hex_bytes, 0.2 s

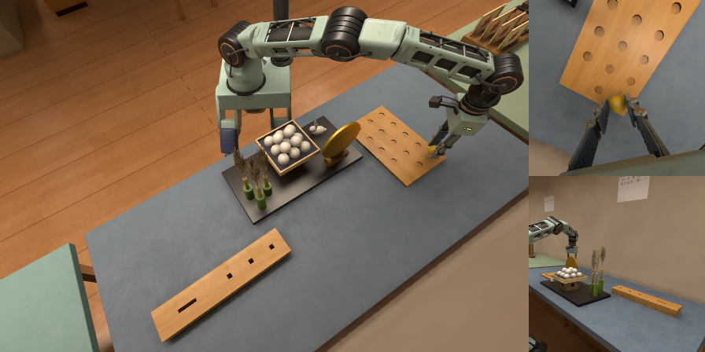R 489 708 459, 0 100 0, 21 0 98, 35. Base. Camera 772, -7 88 47, 100 8 0

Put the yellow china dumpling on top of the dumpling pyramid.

97C79E68C800800800C88800800800
